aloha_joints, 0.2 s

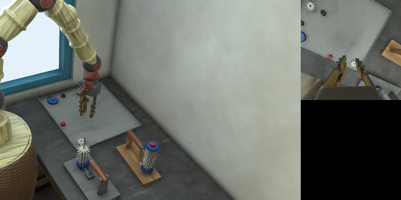R joints -6 9 32 109 -2 30 -24, 481 48 141, -1 -2 -100, 53 -85 1, 32. Torso joints 290. Base. Camera -174 -1085 1295, 53 58 -62, 81 -56 17
[-0.113, 0.163, 0.562, 1.909, -0.028, 0.517, -0.416, 0.24, 0.290, 0.000, 0.000, 0.000]

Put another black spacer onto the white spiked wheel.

[-0.202, 0.245, 0.557, 1.823, -0.001, 0.518, -0.267, 0.24, 0.290, 0.000, 0.000, 0.000]
